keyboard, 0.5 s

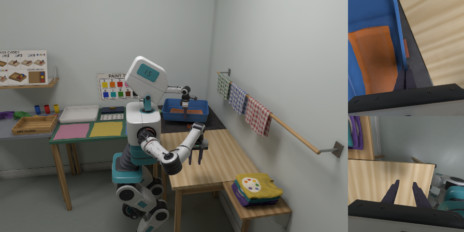R 147 892 1192, -1 99 14, -100 0 -9, 47. L 118 916 1863, 2 99 13, -9 13 -99, 3. Base. Camera 1024, 1 44 90, 100 -2 0

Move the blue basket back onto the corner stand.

L> d15 w49 q9 x2
